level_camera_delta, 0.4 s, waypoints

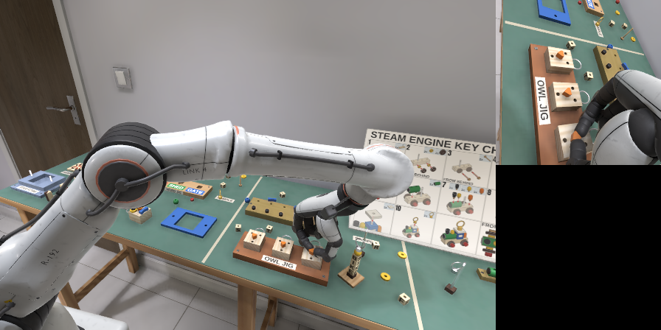R 174 487 477, 8 99 -13, -51 15 85, 0, tips 24 52 154, 27 78 154, 9 64 89, -14 61 80, -31 60 72. Camera 530, 1 45 89, 100 -2 0

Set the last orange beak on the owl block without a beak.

R499491500500501500508t500492501i498510501m500499506r500500504l500499502
